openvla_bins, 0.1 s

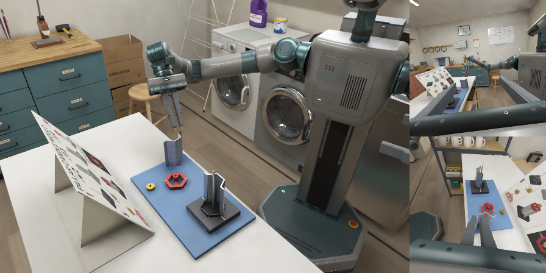R -95 -45 1023, 26 96 -9, -93 22 -31, 13. L 430 -7 660, -70 -35 63, 71 -45 54, 128. Base. Camera 1567, -1 -82 -58

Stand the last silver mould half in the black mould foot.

129 132 128 128 128 128 26 128 128 128 128 128 128 255 128 128 128
